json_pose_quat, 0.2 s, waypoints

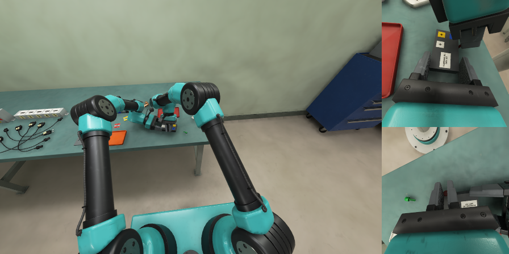R 611 77 45, -46 10 -88, 22 97 -1, 12. L 670 128 26, -20 -91 -37, -98 22 1, 59. Camera 48 -9 698, 65 -7 -75, -11 -99 0
{"right": {"position": [0.611, 0.077, 0.045], "rotation": [0.240, -0.110, -0.964, -0.024], "gripper": 0.012}, "left": {"position": [0.670, 0.128, 0.026], "rotation": [0.439, 0.519, -0.645, 0.349], "gripper": 0.059}}

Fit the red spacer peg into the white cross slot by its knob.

{"right": {"position": [0.613, 0.077, 0.046], "rotation": [0.174, -0.111, -0.978, -0.018], "gripper": 0.009}, "left": {"position": [0.668, 0.129, 0.026], "rotation": [0.442, 0.517, -0.647, 0.346], "gripper": 0.045}}
